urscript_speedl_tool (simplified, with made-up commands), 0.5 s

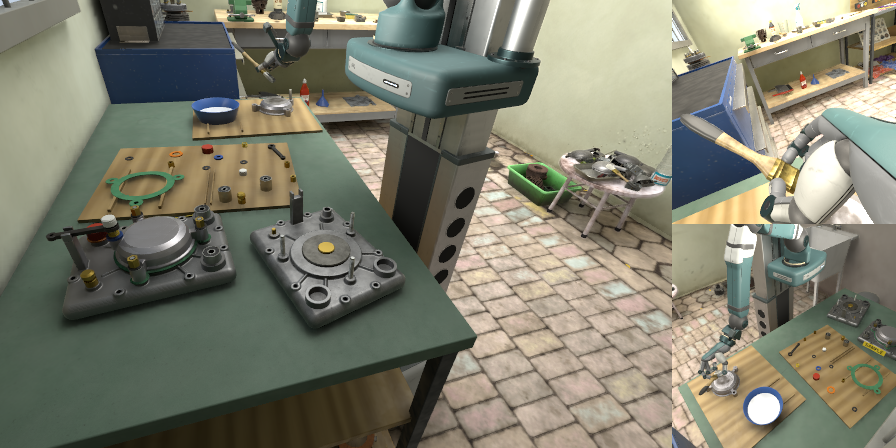R -245 315 1308, -80 57 18, 28 10 96, 11, tips 17 28 107, 17 63 109, 6 45 62. Base. Camera 1251, 3 59 81, 100 -6 0

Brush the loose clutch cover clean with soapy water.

speedl(in_tool([0.043, -0.154, 0.084, 0.16, 0.10, -0.34]), a=5)
rq_move(255)
set_thumb([0.000, 0.000, 0.000])
set_index([0.000, 0.000, 0.000])
set_middle([0.000, 0.000, 0.000])
set_base([0.000, 0.000, 0.000])
